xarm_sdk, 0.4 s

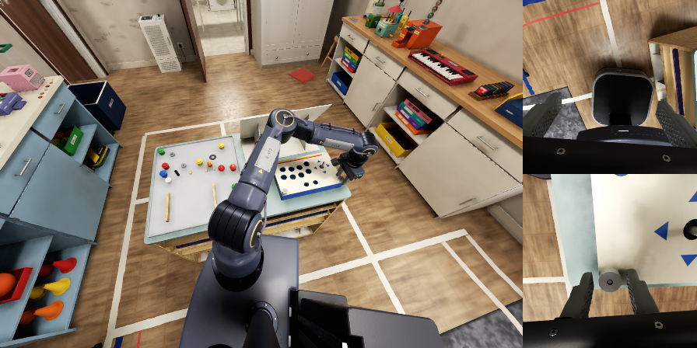R -335 -541 71, 0 0 -100, 39 -92 0, 38. L 424 131 377, 0 0 -100, 0 -100 0, 110. Base. Head -83 57. Camera -22 -72 755, 7 -55 -83, -99 -12 0
right.set_servo_cartesian([-335.2, -540.9, 71.0, 180.0, 0.0, 23.1])
right.set_gripper_position(296)
left.set_servo_cartesian([424.2, 130.7, 376.7, -179.9, 0.1, 0.0])
left.set_gripper_position(850)
base.move(0.0, 0.0, 0.0)
head.move(-83.1, 56.5)

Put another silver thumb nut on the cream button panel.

right.set_servo_cartesian([-330.6, -538.1, 94.7, 180.0, -0.1, 24.1])
right.set_gripper_position(327)
left.set_servo_cartesian([424.2, 130.7, 376.7, -180.0, 0.1, 0.0])
base.move(0.1, 0.0, 0.0)
head.move(-83.0, 56.5)
